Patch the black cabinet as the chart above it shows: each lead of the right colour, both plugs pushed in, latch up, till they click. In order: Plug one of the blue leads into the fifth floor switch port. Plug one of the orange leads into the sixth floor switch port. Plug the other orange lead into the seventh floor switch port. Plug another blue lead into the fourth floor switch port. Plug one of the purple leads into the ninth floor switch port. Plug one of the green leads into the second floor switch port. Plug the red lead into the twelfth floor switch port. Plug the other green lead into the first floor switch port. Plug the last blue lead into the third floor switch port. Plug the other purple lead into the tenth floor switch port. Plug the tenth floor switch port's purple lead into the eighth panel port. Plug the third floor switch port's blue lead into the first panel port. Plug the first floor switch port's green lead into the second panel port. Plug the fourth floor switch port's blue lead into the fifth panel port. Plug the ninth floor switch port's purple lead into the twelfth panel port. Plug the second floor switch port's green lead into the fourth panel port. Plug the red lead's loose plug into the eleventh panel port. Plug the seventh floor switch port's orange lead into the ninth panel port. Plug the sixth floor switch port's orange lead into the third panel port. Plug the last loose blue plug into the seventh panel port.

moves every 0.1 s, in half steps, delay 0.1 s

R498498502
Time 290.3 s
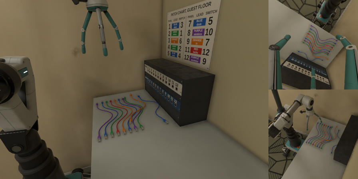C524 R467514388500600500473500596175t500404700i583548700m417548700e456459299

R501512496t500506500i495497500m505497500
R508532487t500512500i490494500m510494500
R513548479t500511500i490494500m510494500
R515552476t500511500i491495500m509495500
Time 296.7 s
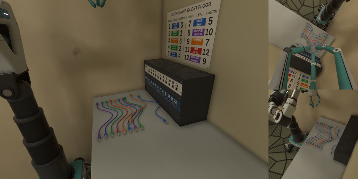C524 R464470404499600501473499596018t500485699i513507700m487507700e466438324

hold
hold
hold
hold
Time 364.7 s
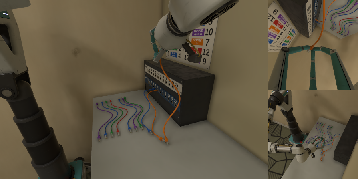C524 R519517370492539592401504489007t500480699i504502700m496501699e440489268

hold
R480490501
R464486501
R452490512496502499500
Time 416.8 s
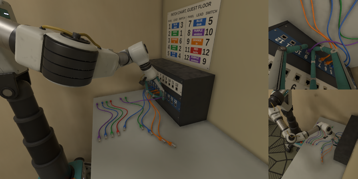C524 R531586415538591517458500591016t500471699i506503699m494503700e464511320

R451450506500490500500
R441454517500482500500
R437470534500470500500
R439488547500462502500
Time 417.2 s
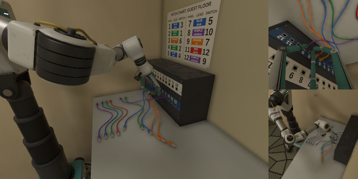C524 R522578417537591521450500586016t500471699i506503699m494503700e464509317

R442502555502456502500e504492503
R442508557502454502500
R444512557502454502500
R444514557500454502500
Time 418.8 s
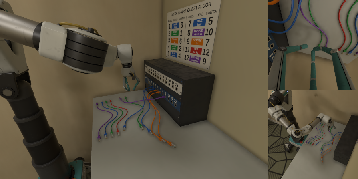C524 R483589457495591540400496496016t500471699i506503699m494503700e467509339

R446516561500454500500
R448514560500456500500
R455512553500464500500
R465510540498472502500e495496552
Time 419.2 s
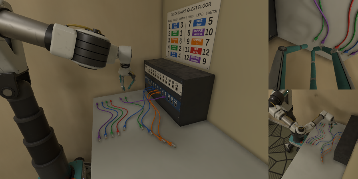C524 R474591466485591538404496474016t500471699i506503699m494503700e466509348

R479506523e498494532
R489502511500492500500
hold
hold
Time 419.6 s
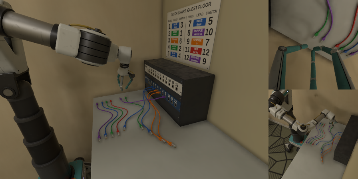C524 R471593470481591536407495464016t500471699i506503699m494503700e466508355

hold
hold
R503510490500498500500
R507526479500494500500
R510542467500492500500
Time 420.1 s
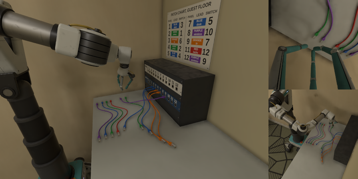C524 R471593470481591536407495464016t500471699i506503699m494503700e466509355

R511552465500492502500
R510550473500494500500
R506542485500496500500
R501526494
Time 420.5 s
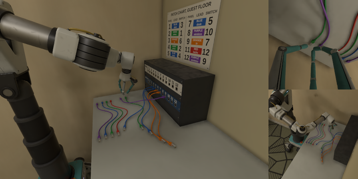C524 R473601464479591535409495460016t500471699i506503699m494503700e465512352

hold
hold
hold
R498506502498500500500
R496514501
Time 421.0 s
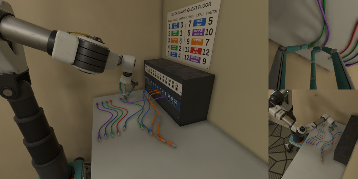C524 R473605463479591535409495459016t500471699i506503699m494503700e464514352

R496520499
R498520500
R498512500
hold
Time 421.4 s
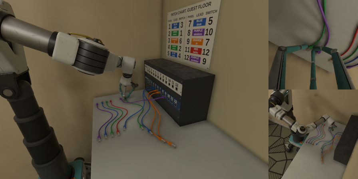C524 R473608463479591535409494459016t500471699i506503699m494503700e463515353

Rt500500501
Ri500501501
hold
Rt500499502
Rt500505500i497498500m504498500
Rt500506500
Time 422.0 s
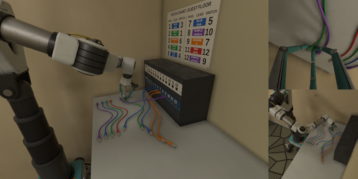C524 R474608463479591535409495459014t500473700i505503700m494503700e463515353

Rt500507499
Rt500506500
Rt500503499i495498498m506498497
Rt500508497i488493494m513494494
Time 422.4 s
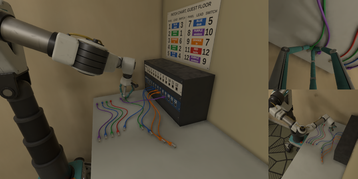C524 R474608463479591535409495459009t500478700i504502700m495502700e463515353

Rt500513495i482490491m519490491
Rt500514495i480489490m521490490
Ri481489491
hold
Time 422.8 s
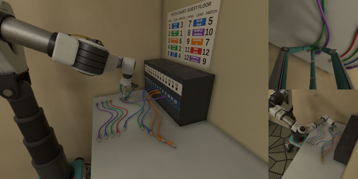C524 R473608463479591535409495459006t500480698i503502699m496501700e463515353

hold
R496496501
R498488502500502500500
R498468502
R502452502500506500500t500508498i486492494m515493494
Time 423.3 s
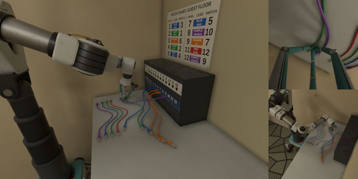C524 R473607463479591535409494459006t500480698i504502699m496501699e463515353

R510448503502516500500
R517458506506528503500e509486475
R525466509510538503500
R527474510510542503500
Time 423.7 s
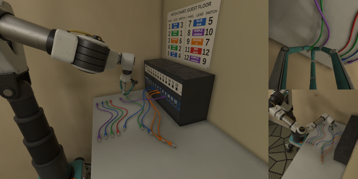C524 R475601464481591537406494467007t500480698i504502700m496501700e465513350

R527476510510544503500
R525476511512544502500
R527476512512546500500
R527474512512546500500
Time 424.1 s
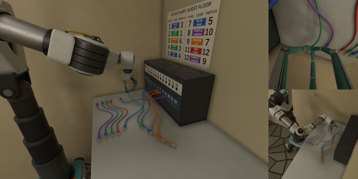C524 R481596466492588547400494494007t500480698i504502700m496501700e464514344

R529470510510546499500
R531466510510544497500
R531462510510544497500
R533460508511546495500
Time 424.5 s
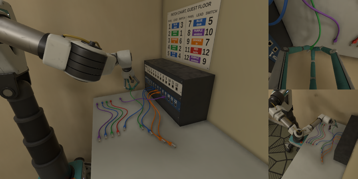C524 R488591468506585553402494520007t500480698i504502700m496501700e463518341

R535456509509546495500
R535458509509546495500
R535454509507546493500
R535456507507546493500
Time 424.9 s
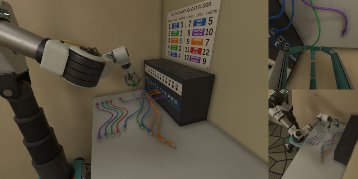C524 R495583469522581554411494545007t500480698i504502700m496501700e461521341

R535458507507544493500
R538464505507544491500
R541484507505542491500
R541506509506538489500
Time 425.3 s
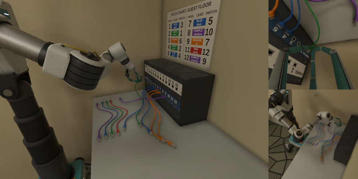C524 R503577470539578549426495567007t500480698i504502700m496501700e459525346

R537530509503528490500
R529546508503518490500
R521552507501510492500e484520518
R515546506501506492500
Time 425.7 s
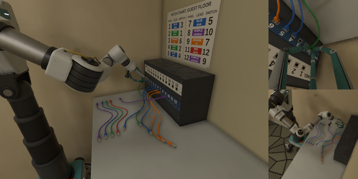C524 R510582471550575543437497578007t500480698i504502700m496501700e455529351

R509530505
hold
hold
hold
